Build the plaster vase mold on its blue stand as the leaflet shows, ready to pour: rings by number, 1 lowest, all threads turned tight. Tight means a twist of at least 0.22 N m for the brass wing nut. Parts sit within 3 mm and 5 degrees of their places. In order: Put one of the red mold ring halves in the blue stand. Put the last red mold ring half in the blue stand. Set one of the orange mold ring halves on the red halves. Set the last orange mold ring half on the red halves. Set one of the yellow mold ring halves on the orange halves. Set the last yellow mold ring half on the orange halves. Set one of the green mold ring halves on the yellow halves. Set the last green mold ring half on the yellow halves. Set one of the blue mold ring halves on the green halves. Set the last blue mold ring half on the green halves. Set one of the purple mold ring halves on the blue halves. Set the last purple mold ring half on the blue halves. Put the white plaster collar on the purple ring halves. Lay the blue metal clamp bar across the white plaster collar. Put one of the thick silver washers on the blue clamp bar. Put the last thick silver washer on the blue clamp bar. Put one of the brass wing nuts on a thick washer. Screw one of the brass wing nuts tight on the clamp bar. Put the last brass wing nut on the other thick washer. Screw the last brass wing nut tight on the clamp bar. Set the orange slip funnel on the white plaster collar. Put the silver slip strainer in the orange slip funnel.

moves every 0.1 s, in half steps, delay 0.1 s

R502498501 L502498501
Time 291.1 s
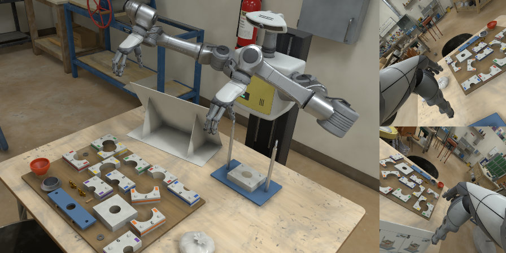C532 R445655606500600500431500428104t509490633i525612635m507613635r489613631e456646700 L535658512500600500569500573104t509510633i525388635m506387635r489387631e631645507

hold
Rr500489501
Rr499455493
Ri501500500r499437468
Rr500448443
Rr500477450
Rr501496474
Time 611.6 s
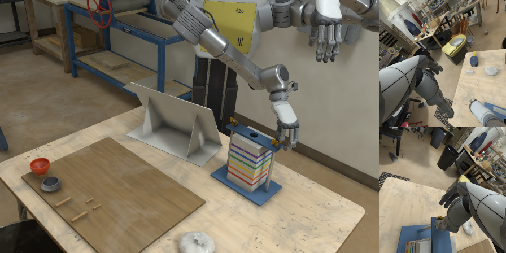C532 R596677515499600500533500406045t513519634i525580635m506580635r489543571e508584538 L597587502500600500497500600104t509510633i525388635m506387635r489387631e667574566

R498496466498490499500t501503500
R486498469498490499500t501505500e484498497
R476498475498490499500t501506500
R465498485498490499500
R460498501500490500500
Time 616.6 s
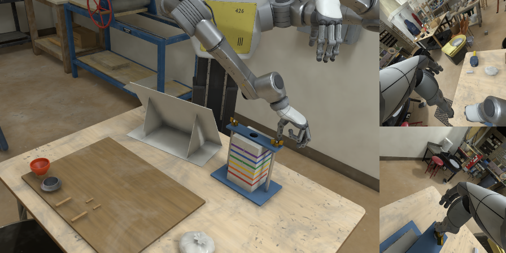C532 R601678517499600500594501466045t513519634i525580635m506580635r489543571e507575539 L597587502500600500497500600104t509510633i525388635m506387635r489387631e667574566

R473498474498490499500
R462498486500490500500
R460500501500490500500t500498501
R461500517500490500500t499496501
R468500529500490500500t499494501
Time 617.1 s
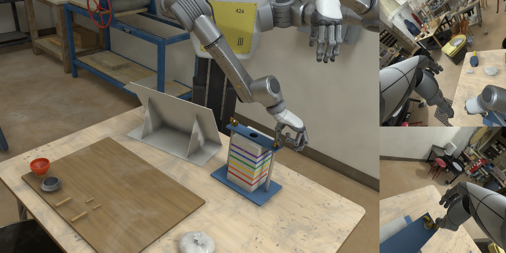C532 R595678513500600500597500474037t515527634i525580635m506580635r489543571e502573539 L597587502500600500497500600104t509510633i525388635m506387635r489387631e667574566

R480500537501490498500t499492501
R494502541501490498500t499492500
R509500542500490500500
R519498535500488500500t500497500
R508498520502482501500
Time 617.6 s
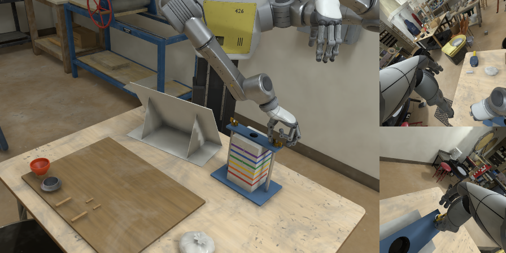C532 R593678521500600500599500484048t513516634i525580635m506580635r489543571e500574538 L596587502500600500497500600104t509510633i525388635m506387635r489387631e668574566

R491500505502472501500t501503500
R483498494500468500500t501505499
R481498489500468500500m500499500
R484500488500470500500t501505500i500497501m500498501
R485502489500472500500t500505500i500499501m500498500
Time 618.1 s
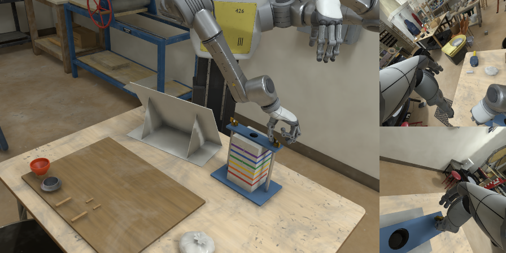C532 R591678521500600500600500510044t514520634i525580635m506580635r489543571e508567541 L597587502500600500497500600104t509510633i525388635m506387635r489387631e667574566

R486502491500474500500t501516497i499494499m500493498r500500498e517512501
R486502493500476500500t500501500i500498500m500497500r500500501e510518498
R488502497502486501500t500500501i500496500m500497501r500500501e508518497
Rt499502500i500498500m500499500r500500501e507512499
Rt502519495i499491498m500491497r500500497
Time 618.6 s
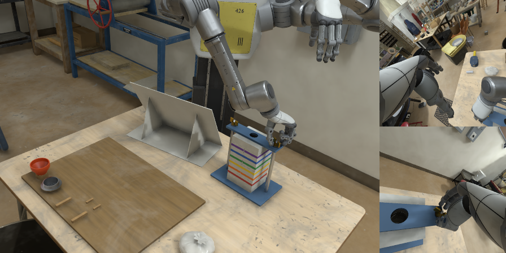C532 R589679518500600500596500528032t515526634i525575635m506575636r489543571e510569541 L597587502500600500497500600104t509510633i525388635m506387635r489387631e667574566

Rt500501500i500498500m500498500r500499500
Rt500498502i501497501m500497501r500500501
Rt499492502i501499501m500498502
Ri500496500m500496500
Ri500495500m500495500
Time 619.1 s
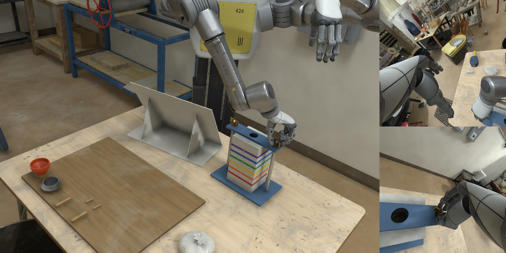C532 R589679519500600500596500528024t515529634i526569635m506568636r489543571e510569541 L597587502500600500497500600104t509510633i525388635m506387635r489387631e667574566

Rt500499500i500495500m500495500
Ri500495500m500495500
Ri500495500m500495500
Ri500495500m500495500
Rt500505499i500498499m500498499
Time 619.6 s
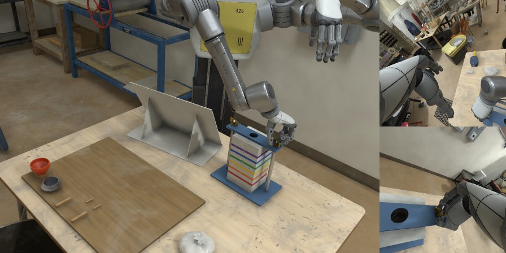C532 R589679518500600500596500528019t515527634i526563636m506562636r489543572e510569541 L597587502500600500497500600104t509510633i525388635m506387635r489387631e667574566

Rt501514497i499494497m500495497r500500498
Rt502525493i497489495m500490494r500500497
Rt503531487i496484493m499485491r500500497
Rt503529488r500500497
Rt503529488i497482493m498484492r500500497
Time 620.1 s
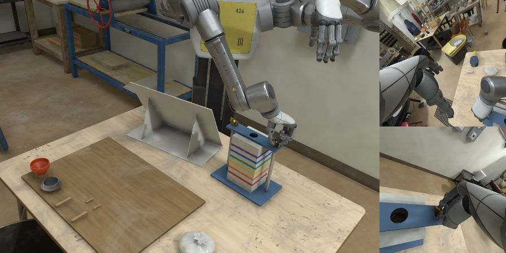C532 R589679518500600500596500528008t516536633i525561635m507559634r489543568e510569541 L597587502500600500497500600104t509510633i525388635m506387635r489387631e667574566

Rt503529488r500500497
Rt502529488i497480492m501488494r500500497
Rt502528488m504490495r500501497
Rt502529488r500501497
R499498502498504499500t502528487r500501497
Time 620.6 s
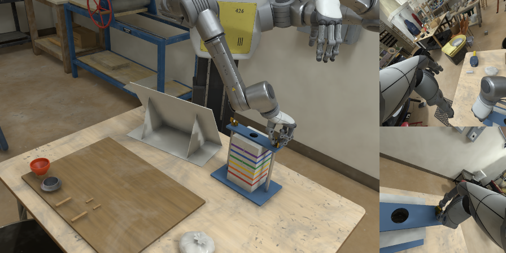C532 R589679518500600500596500528006t516537633i526561636m505556634r489544563e510569541 L597587502500600500497500600104t509510633i525388635m506387635r489387631e667574566

R498498504500526500500t501528488r500501498
R497498505500550500500t501528488i495481491
R497498505500564500500t501528488r500502499
R497500507500566500500t501529487m499490494
R497498507500566500500t501529487
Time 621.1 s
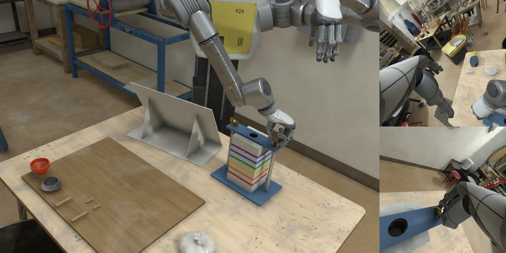C532 R589679518500600500600500492007t516536633i525561635m506556634r489546561e498573538 L596587502500600500497500600104t509510633i525388635m506387635r489387631e667574566

R498498508500566500500t501529487
R499498506500566500500t501529487
R499498506500566500500t501529487e494548495
R501498507500566500500t501529487
R501498507498566499500t501529487e522528500
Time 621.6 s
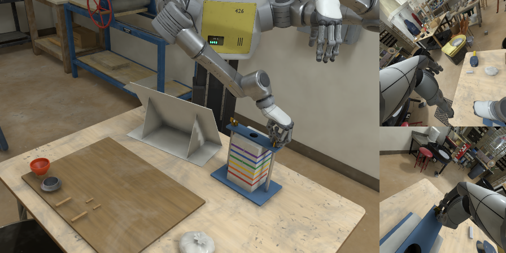C532 R589679518500600500578501438007t516536633i524561635m505557634r489547560e491585536 L596587502500600500497500600104t509510633i525388635m506387635r489387631e668574566

R503498508498568499500t501530487
R503498508500568500500t500530487e545518504
R504498506500568500500t500530487
R504498506499566502500t500530487m500487493e558514508
R500498504499566502500t500529488i498484493m500485493
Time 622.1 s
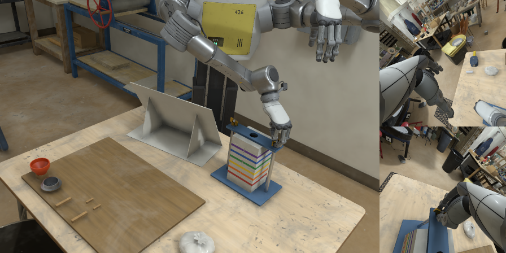C532 R589679518500600500529500404007t516535633i524558635m505560635r489547560e502590537 L597587502500600500497500600104t509510633i525388635m506387635r489387631e667574566

R500498504500566500500t500529488m500483492e557516511
R500498504500560500500t500529487i498488494m501482491
R498500504499552502500t500531487i496488495m502478489
R496500503499548502500t500531487i497492497m503477488
R496500503500548500500t499531487e541516513
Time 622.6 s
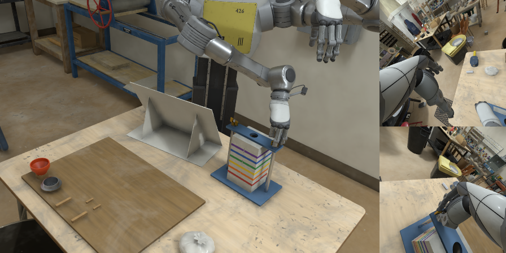C532 R590679518500600500478500402004t516537633i524552633m506562636r489547560e513594540 L597587502500600500497500600104t509510633i525388635m506387635r489387631e667574566

R496500503500546500500t499530487m498478489
R496502503500546500500t499530487i499495498
R498502504500546500500t499531486i499496498m496476487
R499502502500548500500t499532486i499497499m495476487
R499502502502548501500t499532486i499498499m495477487
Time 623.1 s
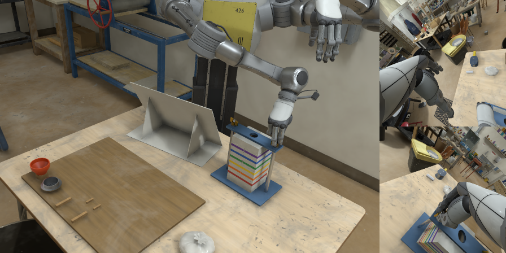C532 R589678518500600499442500419005t516536633i525550632m510564638r489547560e521598543 L596587502500600500497500600104t509510633i525388635m506387635r489387631e667574566

R497502501502548501500t499532486m496476487
R497502501500548500500t499532486m496475486e532518517
R496502503500546500500t499532486i499499500
R496502503500530500500t499532486
R498502504501516498500t499532486
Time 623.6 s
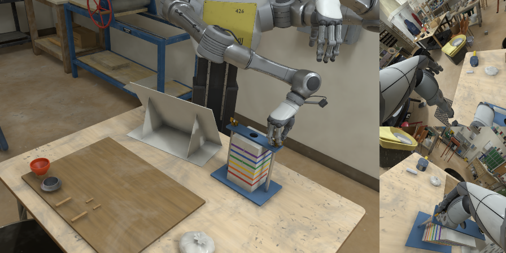C532 R589678518499600500416499446006t516536633i525551633m507565638r489547560e528602546 L597587502500600500497500600104t509510633i525388635m506387635r489387631e667574566

R498502504501508498500t499532486
Rt499532486
Rt498524491i500499500m498480490
Rt499509498i499500500m499493497
R498500504t500499500i500501500m500501500
hold
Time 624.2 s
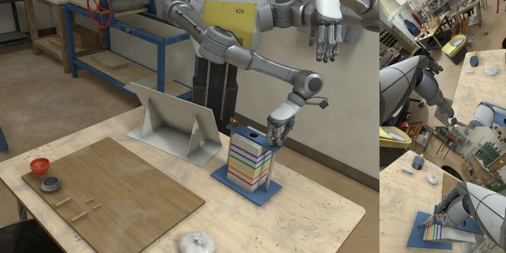C532 R589678518500600500415500448008t516535634i524551633m508566638r489547560e528602546 L597587502500600500497500600104t509510633i525388635m506387635r489387631e667574566

Rt500500499i500501500
Rt500500499i500502500m500500499
Rt500499499i500504500m500502499
Rt499495500i502513501m499506498r500499503
Rt499492501i503521502m499509498r500497506
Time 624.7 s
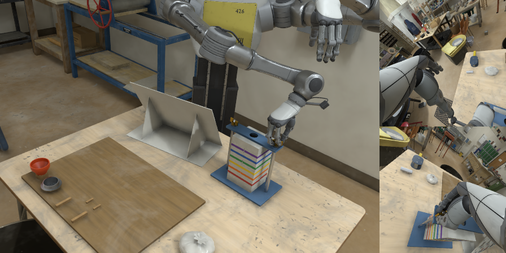C532 R589679518500600500414500449013t516532633i524553632m508569637r489547560e528602546 L597587502500600500497500600104t509510633i525388635m506387635r489387631e667574566

R494492504t498490501i501522502m499510498r500497507
R486466496t499495500m500504499r500498507e492470494
R470444484t500499500i499505501e482434487
R435448465500498500500t500502500i499500501m500498500r500500503e448436473
R402466451500494500500t500502500e410458466
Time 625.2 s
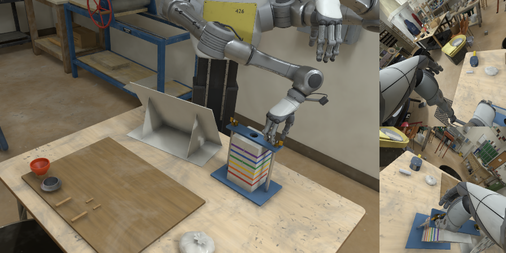C532 R585671515500600500414500449038t514523634i526577635m507577635r489543570e522592543 L597587502500600500497500600104t509510633i525388635m506387635r489387631e667574566

R380484450500488500500i500499500e388474465
R375494456500482500500e383482471
R374500471502478501500e379480480
R372508486502476501500e375482489
R371510496500474500500e364498497
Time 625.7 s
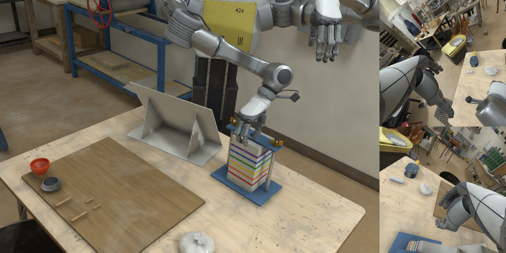C532 R554669504500600500422500437035t514525634i526576635m507576635r489543571e490585536 L596587502500600500497500600104t509510633i525388635m506387635r489387631e667574566

R370512503500472500500e357504507
R370516509500470500500e361502518
R370518513500468500500e366494529
R372516517500466500500
R373518519502464501500
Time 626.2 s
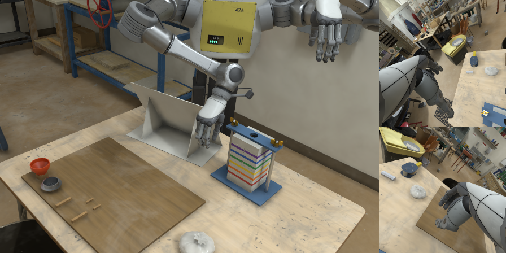C532 R520673505500600500443500418035t514525634i526576635m507576635r489543571e452584542 L596587502500600500497500600104t509510633i525388635m506387635r489387631e668574567

R373518519500464500500e364496566
R372520519500464500500e370492578
R372518519500462500500e375496591
R372518519500462500500e384494600
R372518519500462500500e397490606
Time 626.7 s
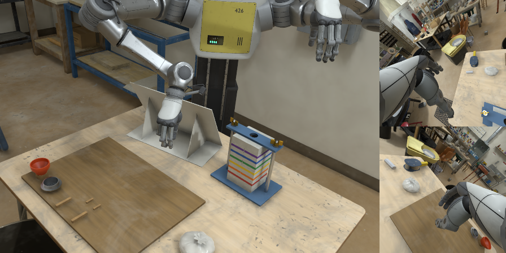C532 R487678510499600500474500404035t514525634i526576635m507576635r489543571e419582564 L596587502500600500497500600104t509510633i525388635m506387635r489387631e668574566

R372518517501460498500e411488608
R372518517499460497500e424490608
R372518517499462497500e438490601
R372520517500462500500e453492589
R373518515500462500500e463496578
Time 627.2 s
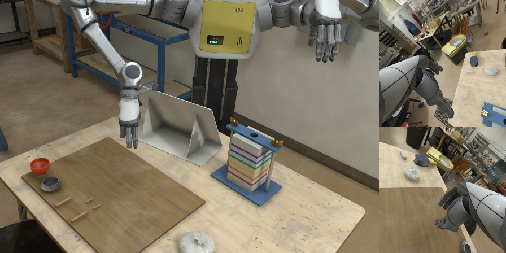C532 R454684515500600500510500400035t514525634i526576635m507576635r489543571e400579591 L596587502500600500497500600104t509510633i525388635m506387635r489387631e668574566

R371516514499464497500e471502566
R373516515499464497500
R373518515500466500500
R373518515500468500500
R373518515501468498500
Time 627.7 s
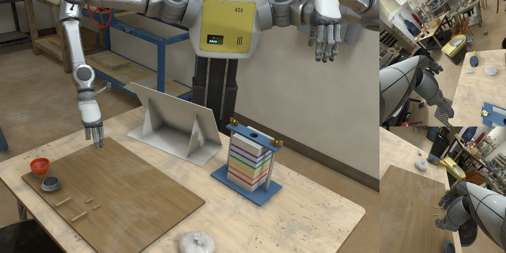C532 R421689519499600500542500409035t514525634i526576635m507576635r489543571e394582606 L596587502500600500497500600104t509510633i525388635m506387635r489387631e668574566

R372518517501470498500
R375516516500472500500
R377516517500474500500
R376518519500476500500
R383518517500480500500
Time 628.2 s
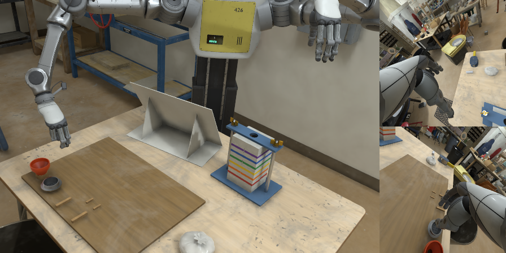C532 R387694524501600500565500424035t514525634i526576635m507576635r489543571e394594604 L596587502500600500497500600104t509510633i525388635m506387635r489387631e668574566

R402514515499484502500
R428510512501490503500
R463504507501496503500
hold
hold
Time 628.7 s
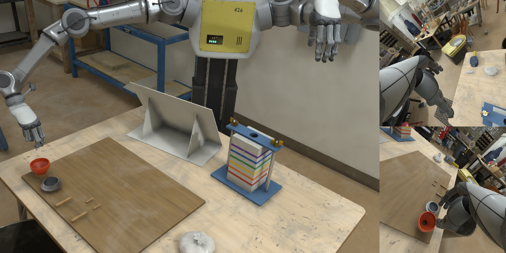C532 R367697526501600500572499431035t514525634i526576635m507576635r489543571e396606598 L596587502500600500497500600104t509510633i525388635m506387635r489387631e668574567

hold
hold
hold
R504496502
R506496501
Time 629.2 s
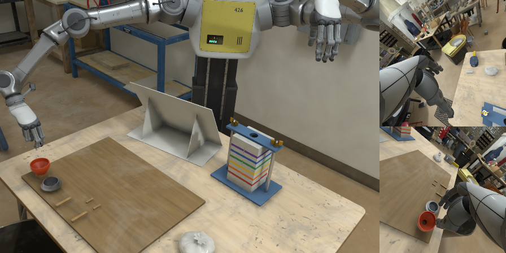C532 R367697526500600500572500431035t514525634i526576635m507576635r489543571e396606598 L596587502500600500497500600104t509510633i525388635m506387635r489387631e668574566

hold
hold
R503496504
hold
R503502504e503508493 L503504504e495510496
R504516502e504522491 L503518504e495522496
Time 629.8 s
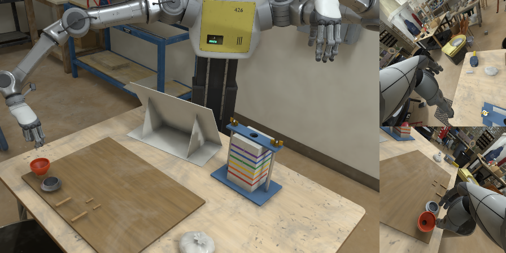C532 R368697526500600500572500431035t514525634i526576635m507576635r489543571e396606598 L596587502500600500497500600104t509510633i525388635m506387635r489387631e668574566

R504532502e504542491 L503534504e497536496
R504544502e506552492 L502544501e499542497
R503540504e503548493 L502540501e497540496
R501530503e503540495 L503532504e496536498
R501530503e502540496 L503532504e496538498
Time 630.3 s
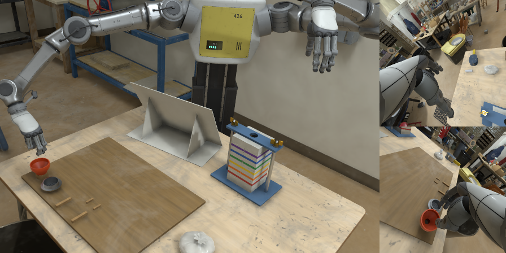C532 R368707526500600500572500431035t514525634i526576635m507576635r489543571e397616598 L596596502500600500497500600104t509510633i525388635m506387635r489387631e668583566

R503528504e502540496 L503532504e495540497
R503516504e501528498 L503520504e495530497
L503504504
R503498504
L503498504
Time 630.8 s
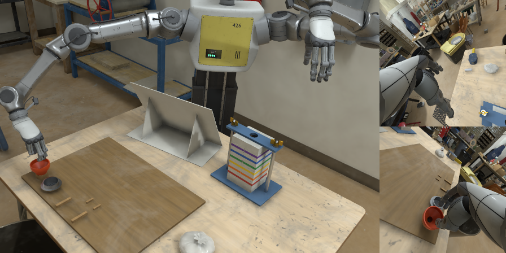C532 R368712526500600500572500431035t514525634i526576635m507576635r489543571e396620598 L596601502500600500497500600104t509510633i525388635m506387635r489387631e668589566

hold
hold
R504482502
R503460504
R501458503
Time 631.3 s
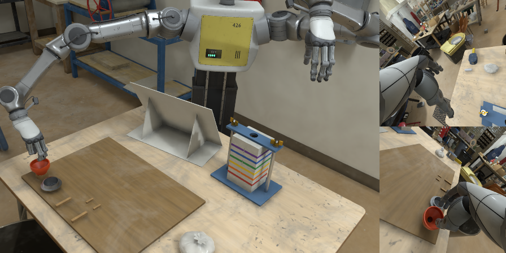C532 R368710526500600500572500431035t514525634i526576635m507576635r489543571e395617599 L596601502500600500497500600104t509510633i525388635m506387635r489387631e668589566

R504476502
R504510502500498500500
R502540501t500499500i500502500m500502500
R501554503t499496500i500505500m500505500
R501550503t499492500i500508500m500508500
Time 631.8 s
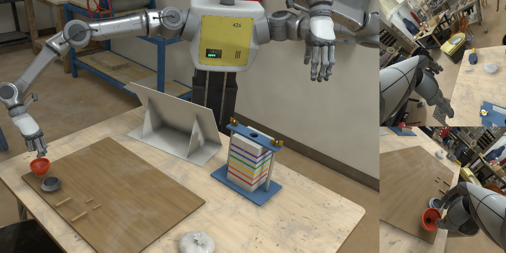C532 R368711526500600500573500431037t514524634i526577635m507577635r489543571e396622598 L596601502500600500497500600104t509510633i525388635m506387635r489387631e668589566

R503532504t498490500i500510500m500510500
R505512503t498489500i500511500m500511500
Rt498489500i500511500m500511500
Rt498489500i500511500m500511500
R501496503t499491500i500509500m500509500
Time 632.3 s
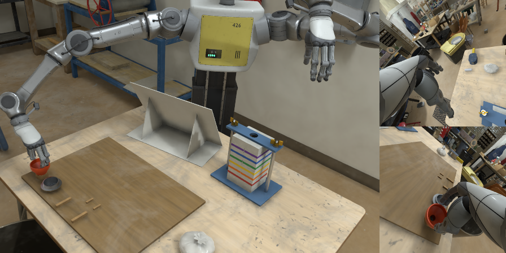C532 R368717526500600500573500431069t512509634i526593635m507594635r489543571e397626597 L596601502500600500497500600104t509510633i525388635m506387635r489387631e668589566

hold
hold
R501506503
R501518503
R502526501
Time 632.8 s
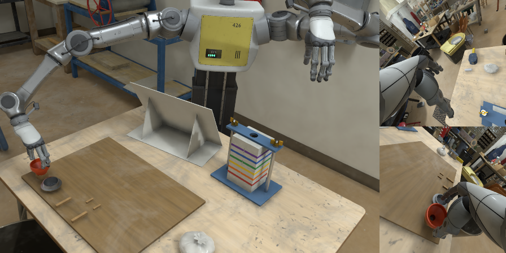C532 R367718526500600500573500431083t511502634i526600636m507601635r489543571e398628596 L596601502500600500497500600104t509510633i525388635m506387635r489387631e668589566

R504524502
R503514504
R503504504
hold
Rm500499500
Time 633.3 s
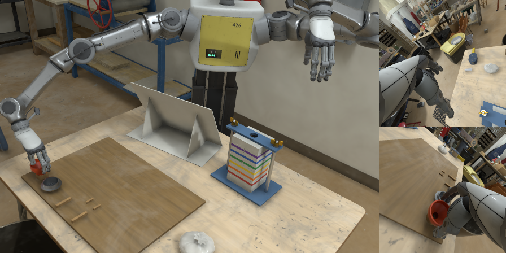C532 R367723526500600500573500431083t511501634i526600636m507601635r489543571e400633595 L596601502500600500497500600104t509510633i525388635m506387635r489387631e668589566

Rt501504500i500496500m500496500
Rt501505500i500495500m500495500
Ri500495500m500495500
Rt501505500i500495500m500495500
Rt501505500i500495500m500495500
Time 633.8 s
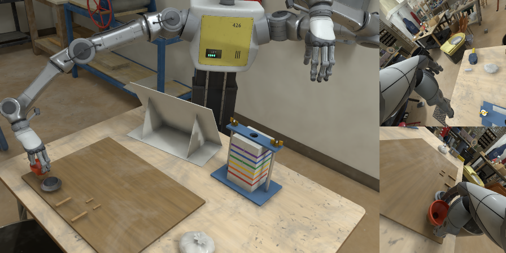C532 R367723526500600500573500431073t511506634i526595635m507595635r489543571e400633595 L596601502500600500497500600104t509510633i525388635m506387635r489387631e668589566

Rt501505500i500495500m500495500
Rt500500501i500495500m500495500
Rt500502500i500499500m500499500
Rt501511500i499497500m500497500r500500499
Rt501519499i499495500m500495499r500500497
